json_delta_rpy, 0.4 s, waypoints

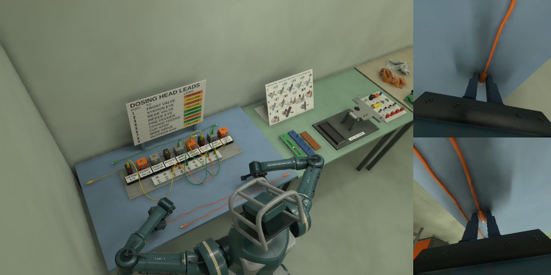R 353 -318 15, -2 -42 -91, 100 -5 0, 18. L 372 359 15, 2 41 -91, -100 2 -1, 18. Base. Camera -211 456 1451, 53 -34 -77, -47 -88 7

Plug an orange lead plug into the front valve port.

{"right": {"position": {"x": 0.0, "y": 0.0, "z": -3.0}, "grip": 0.10}, "left": {"position": {"x": 0.1, "y": 0.1, "z": -3.0}, "rotation": {"roll": -0.3, "pitch": 0.4, "yaw": 0.0}, "grip": 0.10}}
